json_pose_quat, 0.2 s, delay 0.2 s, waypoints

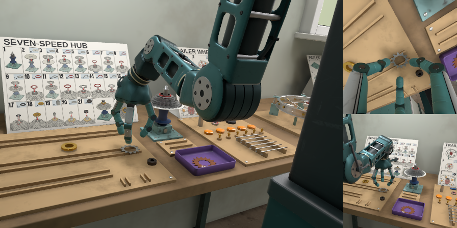R 457 -1 58, 0 0 -100, -90 -43 0, 51, tips 0 -34 153, 29 17 153, -29 17 153. Base. Camera -198 317 367, 79 -53 -32, -52 -84 11
{"arm": {"position": [0.457, -0.001, 0.058], "rotation": [0.001, 0.847, -0.532, 0.003], "gripper": 0.051, "thumb": [0.000, -0.034, 0.153], "index": [0.029, 0.017, 0.153], "middle": [-0.029, 0.017, 0.153]}, "base": [0.000, 0.000, 0.000]}

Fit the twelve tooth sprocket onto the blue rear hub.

{"arm": {"position": [0.457, -0.001, 0.048], "rotation": [0.001, 0.845, -0.534, 0.003], "gripper": 0.052, "middle": [-0.030, 0.017, 0.153]}}
